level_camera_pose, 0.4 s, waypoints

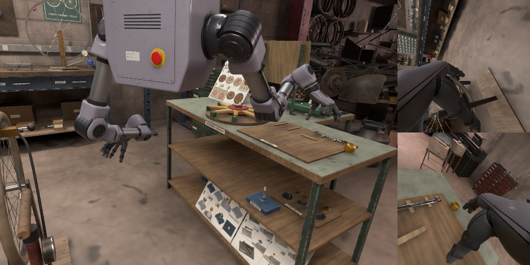R 567 298 1082, 1 100 0, 87 -2 -49, 96, tips 15 -12 123, 26 105 124, 5 107 125, -11 40 66, -27 38 59. L -406 566 1164, -26 85 -45, 74 -13 -66, 96, tips 15 12 123, 26 -105 124, 5 -106 125, -16 -106 122, -40 -102 103. Base. Camera 1232, 1 33 94, 100 -4 0
R642574521501600500587498451096t500500500i500500500m500500500r500500500l500500500 L398641541474585455574487434096t500500500i500500500m500500500r500500500l500500500 B500500500

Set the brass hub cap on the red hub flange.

R641574521502600499586498450096 L398641542474585455574487434096 B492489496
